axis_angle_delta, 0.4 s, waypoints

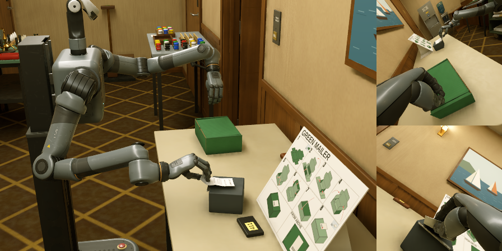R 466 -449 907, 75 12 -65, 65 2 76, 0, tips 16 39 122, 24 51 124, 6 52 124, -13 47 120. L 604 184 955, -10 -2 -99, -13 99 -1, 0, tips 17 -42 123, 24 -54 124, 6 -51 124, -13 -51 121. Base. Camera 241 -1781 1605, 12 93 -36, 99 -14 -2

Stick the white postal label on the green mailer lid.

right position: 0.3 0.0 1.3; rotation: 0.68 0.68 -0.27 3.7; thumb: 0.1 0.6 -0.2; index: -0.1 -0.5 -0.2; middle: 0.0 -0.2 -0.1; ring: 0.0 0.0 0.0
left position: 0.0 0.0 0.0; gripper: 0.0; thumb: 0.0 -0.4 -0.1; index: 0.0 0.2 -0.1; middle: 0.0 0.2 -0.1; ring: 0.0 0.0 0.0
base: 0.0 0.0 0.0
